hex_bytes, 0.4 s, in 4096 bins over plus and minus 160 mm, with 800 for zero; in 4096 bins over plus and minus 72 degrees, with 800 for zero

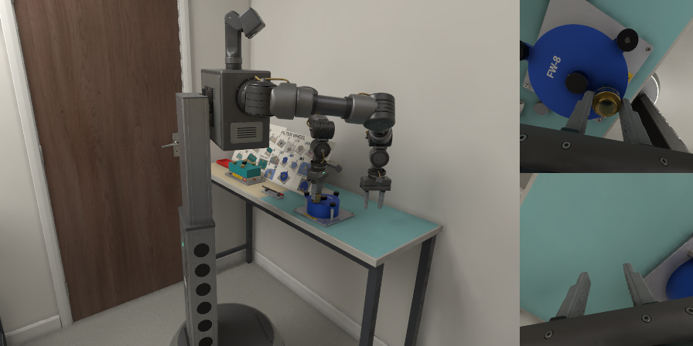R 470 549 1297, 0 100 -1, -100 0 -3, 47. L 250 536 1373, -1 100 0, -59 0 -81, 37. Base. Camera 639, 0 30 95, 100 -1 0

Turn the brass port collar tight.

8008008008008008009197F58038017FE80BD45C2A800800800
